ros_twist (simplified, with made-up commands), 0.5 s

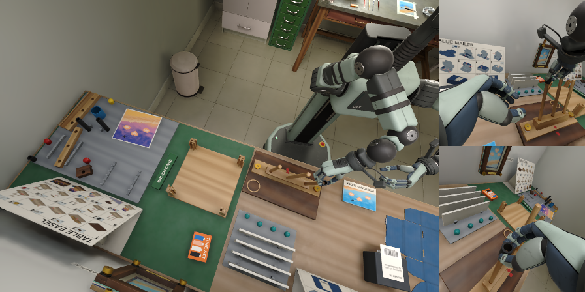R 518 -228 247, 28 5 -96, 1 -100 -5, 15, tips 12 25 104, 20 52 105, 4 53 105, -8 36 47. L 460 -19 262, -16 -86 -49, -98 20 -2, 20, tips 12 -23 105, 18 -55 105, 3 -55 105, -10 -56 102. Base. Camera 764 -593 962, -42 -3 -91, -14 99 3

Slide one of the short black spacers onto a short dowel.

right_twist: {linear: {x: -0.006, y: 0.003, z: -0.049}, angular: {x: 0.00, y: 0.00, z: 0.00}}
right_gripper: {position: 0.001}
right_thumb: {thumb_x: 0.000, thumb_y: 0.000, thumb_z: 0.000}
right_index: {index_x: 0.000, index_y: 0.000, index_z: 0.000}
right_middle: {middle_x: 0.000, middle_y: 0.000, middle_z: 0.000}
right_ring: {ring_x: 0.000, ring_y: 0.000, ring_z: 0.000}
left_twist: {linear: {x: 0.000, y: 0.000, z: 0.000}, angular: {x: 0.00, y: 0.00, z: 0.00}}
left_gripper: {position: 0.019}
left_thumb: {thumb_x: 0.000, thumb_y: 0.000, thumb_z: 0.000}
left_index: {index_x: 0.000, index_y: 0.000, index_z: 0.000}
left_middle: {middle_x: 0.000, middle_y: 0.000, middle_z: 0.000}
left_ring: {ring_x: 0.000, ring_y: 0.000, ring_z: 0.000}
cmd_vel: {linear: {x: 0.000, y: 0.000}, angular: {z: 0.000}}
